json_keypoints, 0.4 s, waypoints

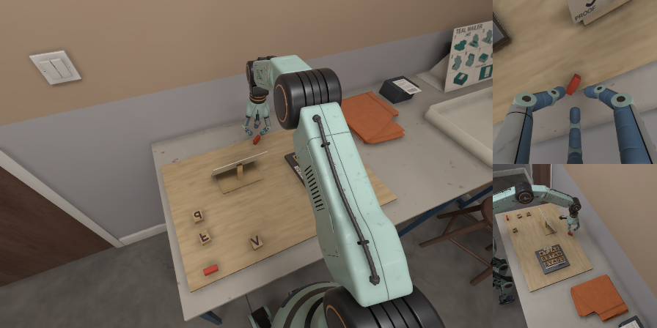R 639 -125 78, 0 0 -100, 82 57 0, 34, tips 0 -25 147, 22 13 147, -21 13 146. Base. Camera 40 180 711, 56 -25 -79, -40 -92 0
{"arm": {"points": [638.9, -125.1, 197.9, 616.7, -140.6, 77.8, 661.3, -109.4, 77.9], "thumb": [0.0, -25.1, 146.6], "index": [22.2, 12.7, 147.1], "middle": [-21.4, 12.7, 146.1]}, "base": [0.0, 0.0, 0.000]}

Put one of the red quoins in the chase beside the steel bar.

{"arm": {"points": [638.6, -123.9, 170.4, 621.2, -135.9, 50.4, 656.1, -111.6, 50.5], "thumb": [0.0, -20.1, 146.7], "index": [17.2, 9.7, 147.1], "middle": [-13.4, 7.7, 147.1]}, "base": [-0.1, 0.0, 0.000]}
